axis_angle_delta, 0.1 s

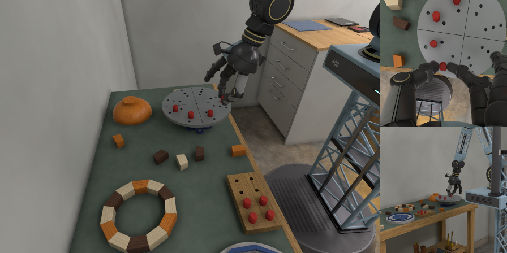R 549 0 129, 32 -2 -95, 15 -99 8, 14, tips 0 -21 175, 30 100 174, 0 16 178, -30 99 174. Base. Camera 693 597 490, -4 -78 -63, -100 6 -1

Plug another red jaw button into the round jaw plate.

position: 0.3 -1.8 -1.2; rotation: -0.34 -0.52 -0.78 0.7; gripper: 0.0; thumb: 0.0 0.5 -0.2; index: 0.0 0.0 0.0; middle: 0.0 -0.6 -0.2; ring: 0.0 0.0 0.0
base: 0.0 0.0 0.0
